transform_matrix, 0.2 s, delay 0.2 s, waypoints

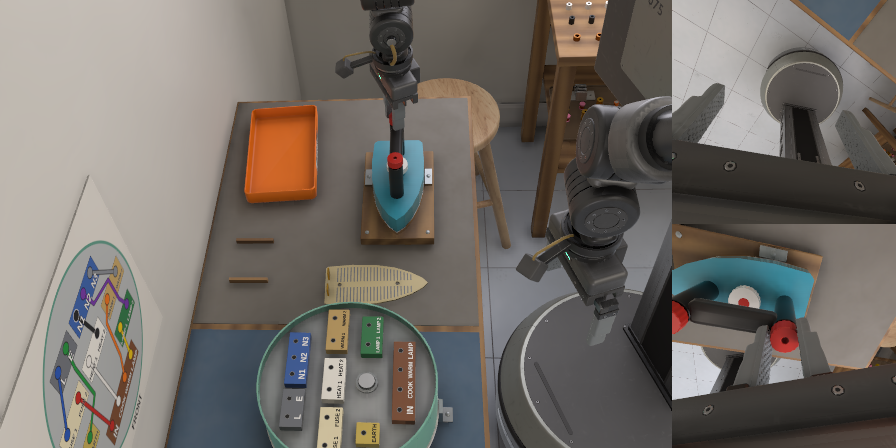R 424 -327 923, 1 0 -100, 8 -100 0, 25. L 348 202 1051, 0 0 -100, 0 -100 0, 110. Base. Camera 713 674 1930, -9 -62 -78, -96 27 -10
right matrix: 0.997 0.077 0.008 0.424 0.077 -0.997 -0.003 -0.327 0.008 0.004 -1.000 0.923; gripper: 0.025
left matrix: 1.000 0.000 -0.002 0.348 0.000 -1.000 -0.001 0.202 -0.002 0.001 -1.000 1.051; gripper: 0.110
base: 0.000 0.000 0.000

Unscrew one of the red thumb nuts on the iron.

right matrix: 0.489 0.872 0.003 0.419 0.872 -0.489 -0.005 -0.327 -0.002 0.005 -1.000 0.922; gripper: 0.012
left matrix: 1.000 0.001 0.000 0.348 0.001 -1.000 -0.001 0.201 0.000 0.001 -1.000 1.052
base: 0.001 0.000 -0.001
